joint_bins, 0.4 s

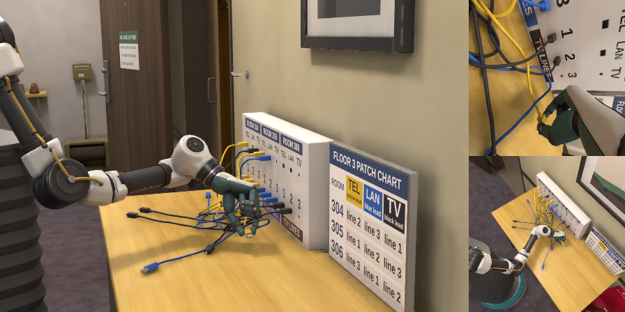R joints 10 21 81 -27 -72 20, 432 -518 52, -30 -54 -78, 87 -49 0, 2, tips 17 34 124, 16 59 125, 6 44 64, -9 41 57, -21 41 52. Torso joints 444. Base. Camera -567 -1503 496, 69 70 -19, 71 -70 -2

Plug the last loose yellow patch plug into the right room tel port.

126 129 132 131 128 124 0 127 127 128 128 128 128 128 129 127 127 129 128 128 129 127 128 128 128 128
